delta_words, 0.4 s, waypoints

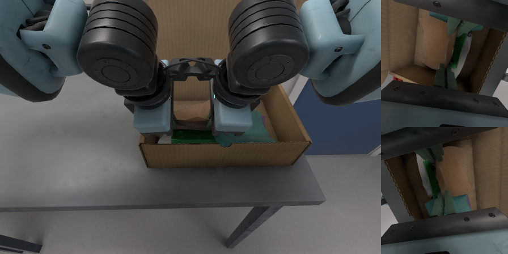R 45 286 254, -15 94 31, -2 -32 95, 4. L -41 286 254, 14 94 32, 1 32 -95, 4. Base. Head 0 50. Camera 348, 0 77 64, 100 0 0

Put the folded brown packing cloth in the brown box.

R right 1 down 3 near 3 tipaway 0 close 4 L left 1 down 1 near 3 tipaway 0 open 2 B500500500
